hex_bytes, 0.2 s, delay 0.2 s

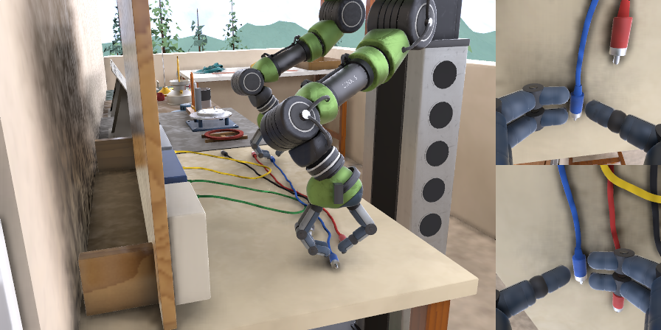R 62 381 1294, -1 100 9, -99 0 -12, 15, tips 0 -16 126, 12 17 129, -12 17 129. L 135 381 705, 1 100 -9, 100 -1 -1, 14, tips 0 15 126, 12 -17 129, -12 -16 129. Base. Camera 395, -1 30 95, 100 3 0

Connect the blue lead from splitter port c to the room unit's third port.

7FF7FD81A800800800EB880080681D8007ED8158007ED8158067FD81A800800800EAC8007D5804800824803800823800800800800
